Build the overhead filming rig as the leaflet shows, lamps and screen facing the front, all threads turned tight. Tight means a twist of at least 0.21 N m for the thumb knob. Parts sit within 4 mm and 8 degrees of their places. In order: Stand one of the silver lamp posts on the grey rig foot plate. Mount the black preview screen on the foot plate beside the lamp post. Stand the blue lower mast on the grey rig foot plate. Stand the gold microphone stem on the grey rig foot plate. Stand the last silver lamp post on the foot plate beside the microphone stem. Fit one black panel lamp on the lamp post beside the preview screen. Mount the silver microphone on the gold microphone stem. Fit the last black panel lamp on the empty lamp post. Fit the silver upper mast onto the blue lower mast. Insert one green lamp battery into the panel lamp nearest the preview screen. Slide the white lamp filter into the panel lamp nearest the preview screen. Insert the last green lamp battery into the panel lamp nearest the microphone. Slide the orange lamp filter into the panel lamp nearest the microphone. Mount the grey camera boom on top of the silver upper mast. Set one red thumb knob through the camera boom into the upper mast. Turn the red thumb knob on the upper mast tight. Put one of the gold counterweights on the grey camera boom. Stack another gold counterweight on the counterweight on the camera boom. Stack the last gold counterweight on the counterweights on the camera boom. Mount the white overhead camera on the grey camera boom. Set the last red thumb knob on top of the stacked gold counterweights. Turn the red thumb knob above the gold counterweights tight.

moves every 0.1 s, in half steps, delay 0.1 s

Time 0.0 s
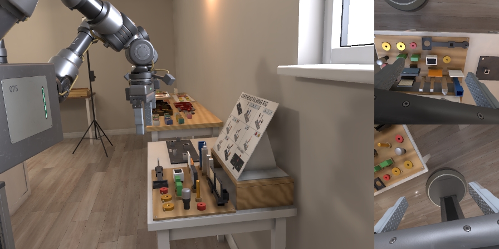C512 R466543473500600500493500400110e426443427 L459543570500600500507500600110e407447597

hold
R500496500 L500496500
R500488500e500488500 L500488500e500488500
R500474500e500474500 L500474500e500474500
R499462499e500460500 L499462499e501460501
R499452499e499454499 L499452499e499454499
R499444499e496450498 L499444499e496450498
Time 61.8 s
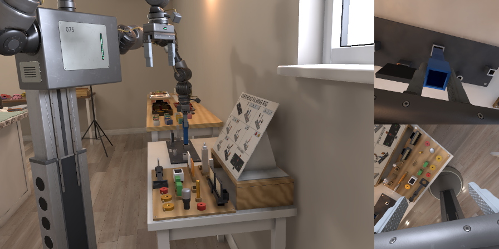C512 R477498512500600500447500415110e420398490 L490588695499600500513500401034e469459696

hold
hold
L500498497
hold
hold
hold
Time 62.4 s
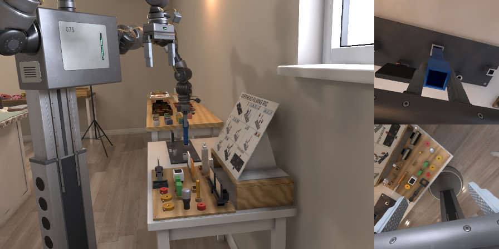C512 R477498512500600500447500415110e420398490 L491588695499600500513500401034e469459696

L500500500
L500502500501498499500
L501506499
L501508499501500499500
L501510499
L500512500
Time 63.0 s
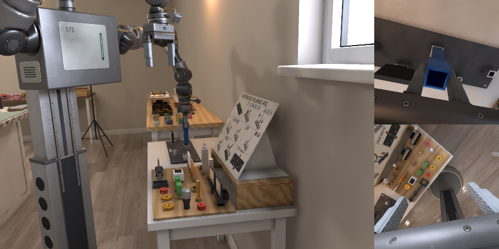C512 R477498512500600500447500415110e420398490 L491589695500600501514501401034e470460696

L499512499
L499512499
L500512500
L500512500
L499510499
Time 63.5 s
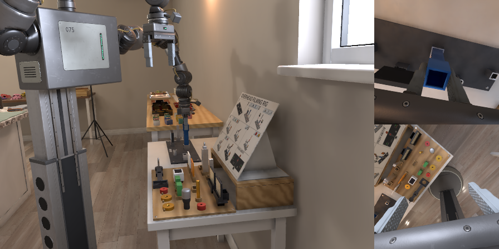C512 R477498512500600500447500415110e420398490 L491593695500600501514501401034e471463696

L499510499
L500512500
L500512500
L500512500
L499510499
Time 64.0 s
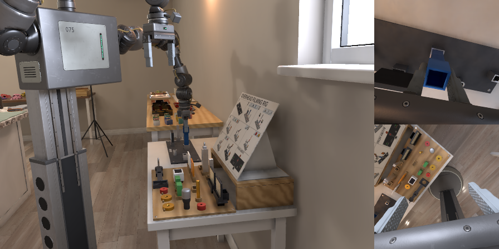C512 R477498512500600500447500415110e420398490 L491596695500600501514501401034e473466695

L499508499
hold
L500500500
hold
hold
L500500500500500500513
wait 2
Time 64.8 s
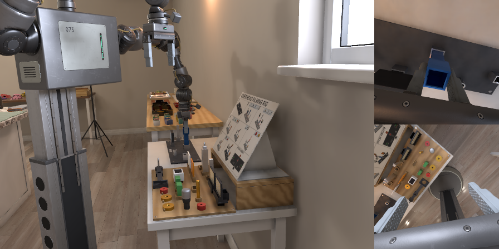C512 R477498512500600500447500415110e420398490 L491597695500600501514501401034e473467695

hold
hold
hold
hold
hold
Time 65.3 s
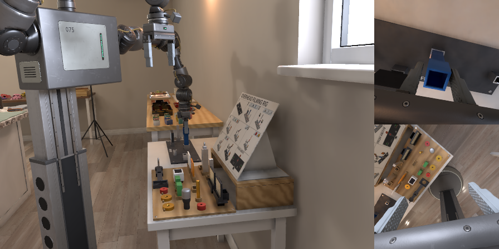C512 R477498512500600500447500415110e420398490 L491597695500600501514501401047e473467695

L500486500
L500460500
L500428494500498500500
L499404479500496500500e453428517
L501404452500492500500e452438516
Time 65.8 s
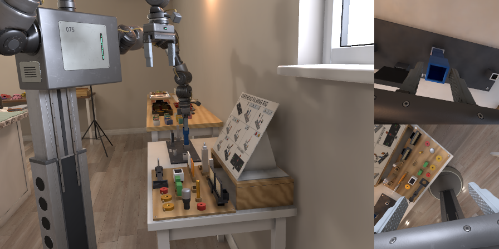C512 R477498512500600500447500415110e420398490 L491588694500600501514501401047e468457697

L505422418500484500500e467460509
L507450394499478501500
L510472380499474501500
L512488376499472501500
L510498374500470500500
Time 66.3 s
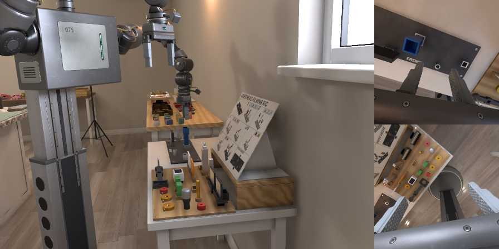C512 R477498512500600500447500415110e420398490 L493573672500600501530501405047e466455697

L507502374500470500500
L506506373500468500500
L506508373500466500500
L506512373500466500500
L506514376500466500500
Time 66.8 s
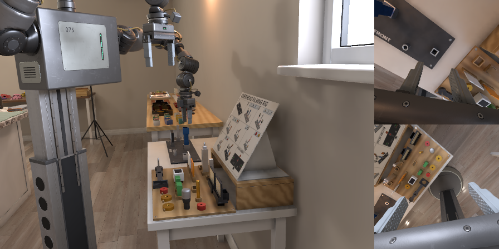C512 R477498512500600500447500415110e420398490 L495574642500600501554500416047e482473689

L503518376500464500500
L503520376500462500500e579586403
L499522374500462500500e581570390
L500522376500464500500e579548377
L500524376500464500500e577532369
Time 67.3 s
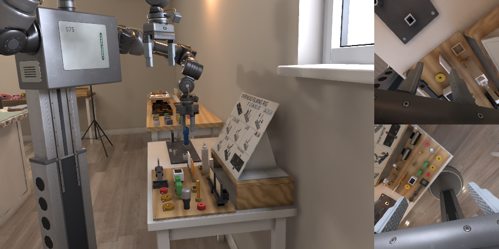C512 R477498512500600500447500415110e420398490 L496579612500600500576500435047e501493665

L502524377500464500500e570516365
L503526378500462500500e563502360
L503526378500462500500e553492356
L506526378500464500500e542486355
L507526377500466500500e526498362
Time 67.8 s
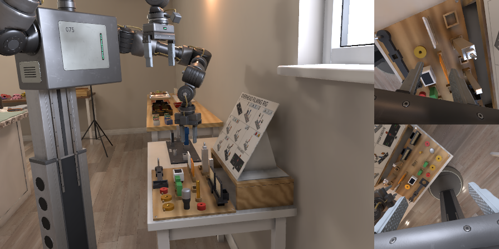C512 R477498512500600500447500415110e420398490 L497585582500600501592500462047e516493631

L510526377500466500500e510514374
L510526380500466500500e497526384
L512526379499468499500e490524388
L514526379499470499500
L514526379499470499500
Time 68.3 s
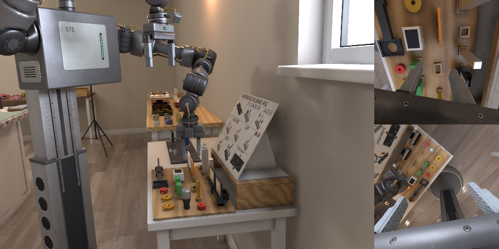C512 R477498512500600500447500415110e420398490 L500592552500600501599500489047e515498601

L514526379500472500500
L513528383500474500500
L512524397499478499500
L510520421499484499500
L508512448499490499500
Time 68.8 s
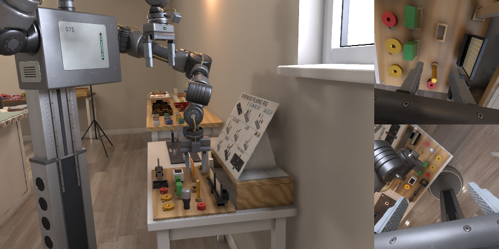C512 R477498512500600500447500415110e420398490 L503598525500600501599500511047e507503577

L505506476
hold
hold
hold
hold
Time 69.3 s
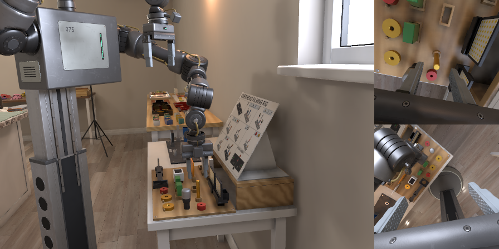C512 R477498512500600500447500415110e420398490 L504599520500600501599500514047e505503574

hold
L499500501
hold
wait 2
L500520500
L500540497
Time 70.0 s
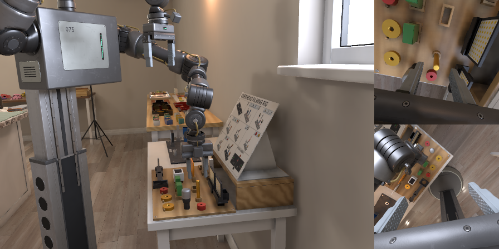C512 R477498512500600500447500415110e420398490 L504600520500600501599500513047e505504574

L499550499
L500540497
L500524500
hold
L500500500
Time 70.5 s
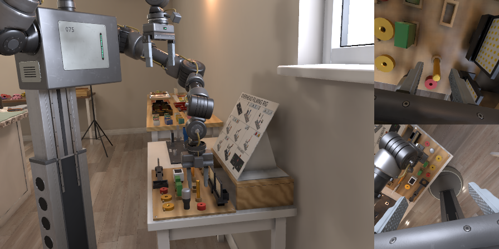C512 R477498512500600500447500415110e420398490 L504609520500600501599500513047e502509572

hold
hold
L500500500500500500460
L500500500500500500460
L500500500500500500460
L500500500500500500462
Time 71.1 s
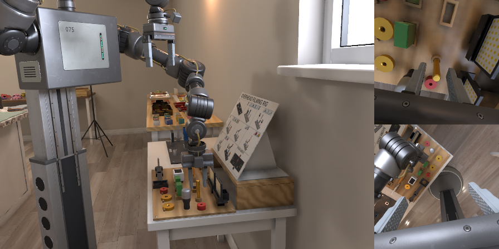C512 R477498512500600500447500415110e420398490 L504609520500600501599500513023e502509572

hold
hold
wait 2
L500486500
L500464500
L500458500e518470508
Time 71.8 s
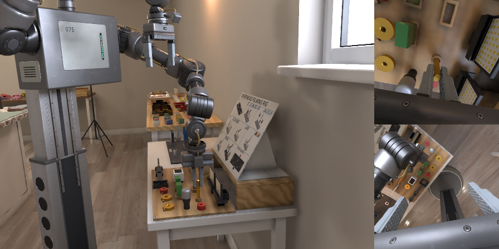C512 R477498512500600500447500415110e420398490 L504606520500600501599500513012e503507573

L500472500
hold
hold
hold
L492488524
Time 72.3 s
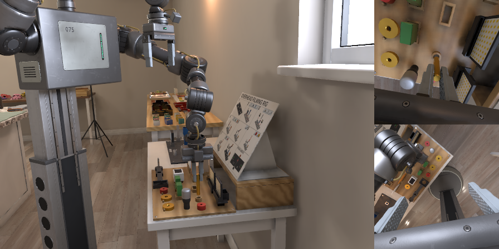C512 R477498512500600500447500415110e420398490 L504603520500600501599500513012e504504573

L483472552
L475460584
L471456600499500501500
L469456610e540468597
L467456614e537456594
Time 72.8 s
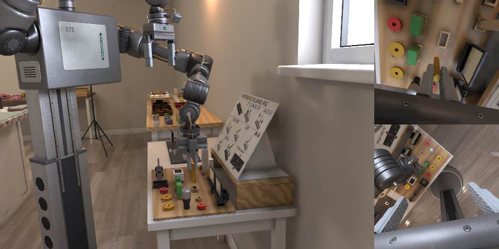C512 R477498512500600500447500415110e420398490 L498594539500600500599500513012e513501592

L467460614e529460591
L469464618e517482602
L473470620
L476478625
L480484624
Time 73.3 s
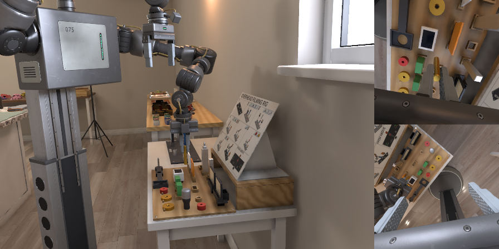C512 R477498512500600500447500415110e420398490 L491586567500600500599500513012e517495617

L481488623
L484492623
L486496624
L488502624
L487506626
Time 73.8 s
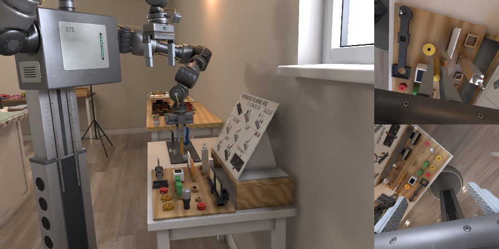C512 R477498512500600500447500415110e420398490 L487584597500600500599500513012e511492648

L486510624
L483514624
L481518623
L481520623
L481524620
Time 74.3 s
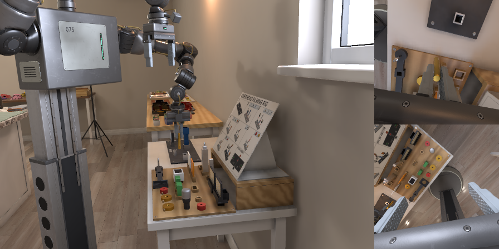C512 R477498512500600500447500415110e420398490 L483588627500600500599500513012e492484679

L480528618
L479532620
L479532617
L477530613
L480530607
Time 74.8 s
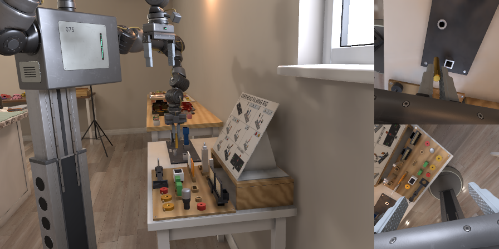C512 R477498512500600500447500415110e420398490 L478595656500600500599500513012e477474692

L485526586
L490520559
L495512530
L497504511
hold
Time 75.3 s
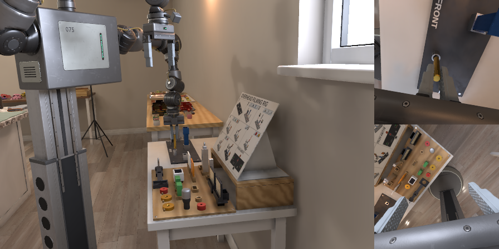C512 R477498512500600500447500415110e420398490 L476600669500600500599500513012e475472694

hold
hold
L499500499
L497504497
L497508497499500499500
L497510497
